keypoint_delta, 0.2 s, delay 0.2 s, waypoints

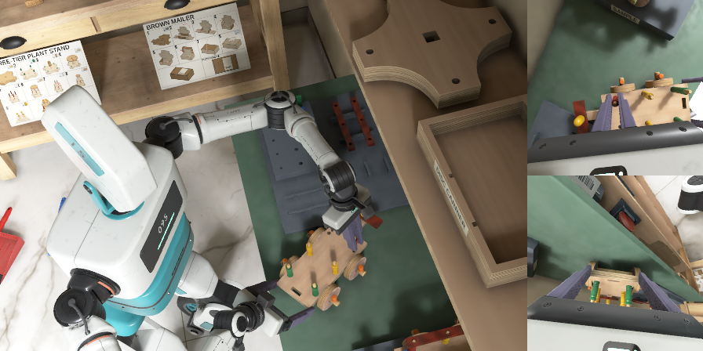R -116 1526 688, 49 70 53, -74 0 67, 110. L 58 1470 807, 13 98 -13, -68 -1 -74, 15. Base. Camera 1587, -10 81 57, 99 12 0

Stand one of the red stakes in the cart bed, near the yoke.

R499501499494497508509497495 L500506501505501505495501494 B500500500
